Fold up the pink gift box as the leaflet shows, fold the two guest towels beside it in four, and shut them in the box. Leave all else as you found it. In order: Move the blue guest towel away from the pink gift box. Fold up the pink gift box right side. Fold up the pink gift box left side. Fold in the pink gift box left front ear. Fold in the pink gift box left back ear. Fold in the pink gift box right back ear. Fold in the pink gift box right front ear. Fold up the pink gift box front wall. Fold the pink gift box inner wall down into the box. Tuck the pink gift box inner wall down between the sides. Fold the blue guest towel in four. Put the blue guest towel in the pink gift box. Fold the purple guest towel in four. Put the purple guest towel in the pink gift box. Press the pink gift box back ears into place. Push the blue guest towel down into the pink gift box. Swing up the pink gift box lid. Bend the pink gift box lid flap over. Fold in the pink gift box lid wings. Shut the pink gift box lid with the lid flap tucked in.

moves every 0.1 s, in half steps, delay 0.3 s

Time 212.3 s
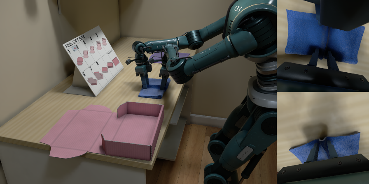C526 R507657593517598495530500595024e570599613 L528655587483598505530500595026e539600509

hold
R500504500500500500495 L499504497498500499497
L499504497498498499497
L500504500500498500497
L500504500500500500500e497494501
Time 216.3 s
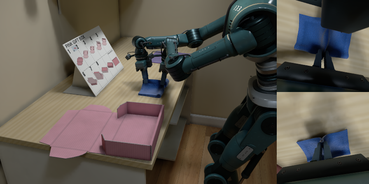C526 R508648593517598495529500596008e570597616 L528647586483598505530500595009e537597508

R510460495e494476525 L510458495
R510460492e496474523 L510458495500498500500
R510458492e494472522 L513458494
R511458493500498500500e495472520 L511460493
R516462489e498474522 L516462489500498500500
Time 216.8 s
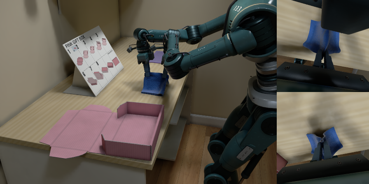C526 R510637591516599495529500596008e570593621 L530636585483598505529500596009e535594508

R521464485e499476521 L523464486e485478493
R525466482498498499500e499476521 L525466482500498500500e479466492
R525464482e499474518 L525466482498498499500e479460492
R526466480500498500500e499472518 L527466482498498499500e481462493
R526466480e497470517 L525466482e481460493
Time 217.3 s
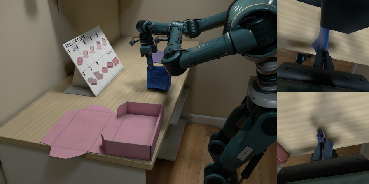C526 R515627587516599496527500596008e569586627 L535626582483598505527499596009e532589506

R525466482500498500500e495468516 L525466482500498500500e483460494
R523466481e496466514 L525466482e484458495
R524466479498496499500e496464511 L525466482499498497500e485454493
R526464480e497462510 L525466482499498497500e486452496
R526466480e497460510 L525466482500496500500e487452495
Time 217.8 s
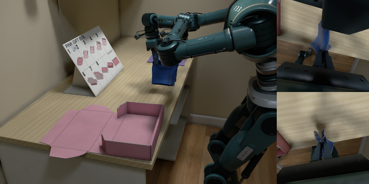C526 R522618583516599496526500597008e569578632 L542617577483598505526500597009e527579505

R524468484501498498500e496462507 L524468484e490454497
R513480489e498476503 L516480489e494470499
R505492496 L507492497
L500500500
hold
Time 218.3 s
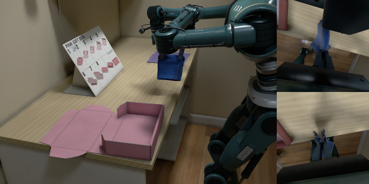C526 R527610578517598496524500597008e568569634 L548609573483598505524500597009e524567503

hold
hold
hold
hold
hold
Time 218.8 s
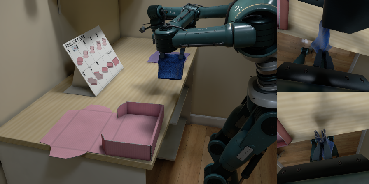C526 R527610578517598496524500597008e568569634 L548609573483598504524500597009e524567503

hold
hold
hold
hold
hold
